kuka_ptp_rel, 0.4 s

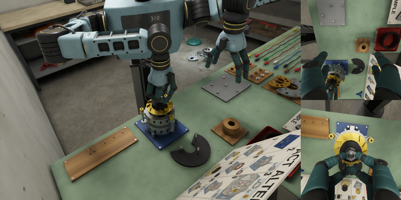R joints 100 17 -91 101 -81 90 138, 399 13 167, 0 0 -100, -59 80 0, 16, tips 18 -16 130, 19 16 130, -19 4 126, -19 -5 126. L joints 131 64 -111 122 -67 95 85, 379 238 240, 0 0 -100, 87 49 0, 109, tips 19 63 132, 19 -62 132, -19 -63 131, -19 62 131. Torso joints 700. Base. Camera 917 -51 611, -76 3 -65, 11 99 -9

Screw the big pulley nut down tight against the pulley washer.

R: PTP_REL {A1 0.40, A2 0.81, A3 -0.51, A4 0.25, A5 0.46, A6 -0.53, A7 12.16}
R: GRIP(1.8)
L: PTP_REL {A1 -0.02, A2 -0.02, A3 -0.01, A4 -0.06, A5 -0.01, A6 -0.01, A7 -0.04}
L: GRIP(108.5)
